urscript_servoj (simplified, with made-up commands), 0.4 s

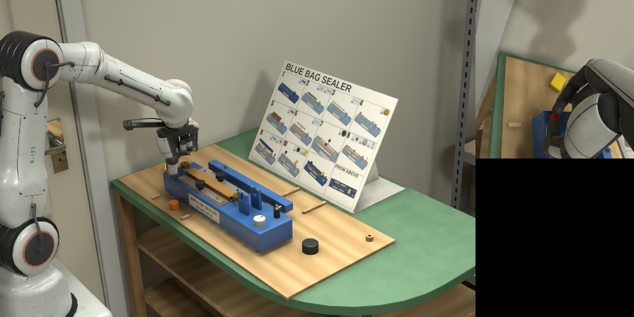R joints -13 9 116 37 43 -94, 551 233 68, 1 2 -100, 49 87 2, 1, tips 24 50 154, 26 82 156, 9 64 90, -14 60 80, -31 59 73. Torso joints 457. Base. Camera -321 -1293 960, 52 73 -44, 80 -60 -5
servoj([-0.2263, 0.1567, 2.0275, 0.6494, 0.7573, -1.6355])
rq_move(252)
set_thumb([0.024, 0.050, 0.154])
set_index([0.026, 0.082, 0.156])
set_middle([0.009, 0.064, 0.090])
set_ring([-0.014, 0.060, 0.080])
set_little([-0.031, 0.059, 0.073])
set_torso([0.457])
set_base([0.000, 0.000, 0.0000])

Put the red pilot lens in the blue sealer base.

servoj([-0.2264, 0.1573, 2.0269, 0.6487, 0.7576, -1.6346])
rq_move(249)
set_thumb([0.024, 0.048, 0.155])
set_index([0.026, 0.083, 0.156])
set_ring([-0.015, 0.061, 0.080])
set_little([-0.030, 0.059, 0.073])
